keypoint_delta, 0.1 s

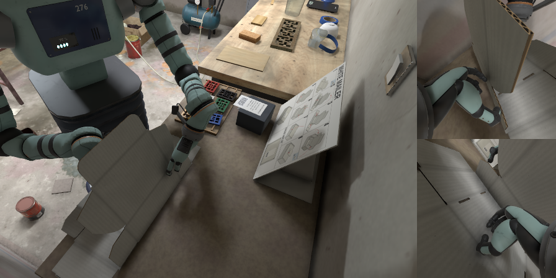R -194 669 389, 1 100 0, 96 -1 -28, 9, tips 12 23 86, 15 54 87, 5 37 61. L -61 602 424, -14 98 15, 34 -10 94, 42, tips 13 -3 98, 19 -78 100, 5 -37 63. Base. Camera 665, 4 75 66, 100 -6 0

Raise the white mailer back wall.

R500512499490500503505501499t502496504i498506504m500500500 L526500492479498501481495509t500500499i495502499m500500499 B500500500
